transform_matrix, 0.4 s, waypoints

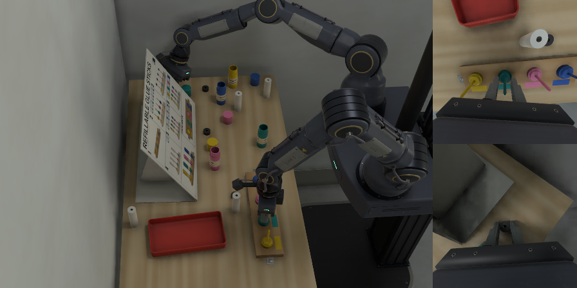R 685 -378 18, 31 29 -91, 67 -74 0, 23. L 412 191 57, 0 0 -100, -18 -98 0, 26. Base. Camera 636 1059 1430, -6 -64 -77, -100 7 1
right matrix: 0.672 0.671 0.312 0.685 0.607 -0.741 0.286 -0.378 0.423 -0.002 -0.906 0.018; gripper: 0.023
left matrix: 0.983 -0.183 0.000 0.412 -0.183 -0.983 0.002 0.191 -0.001 -0.002 -1.000 0.057; gripper: 0.026
base: 0.000 0.000 0.000

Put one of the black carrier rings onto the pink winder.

right matrix: 0.673 0.670 0.313 0.683 0.607 -0.742 0.285 -0.374 0.424 -0.002 -0.906 0.131; gripper: 0.000
left matrix: 0.947 -0.319 -0.026 0.452 -0.319 -0.948 0.018 0.227 -0.030 -0.009 -1.000 0.149
base: 0.000 0.000 0.001
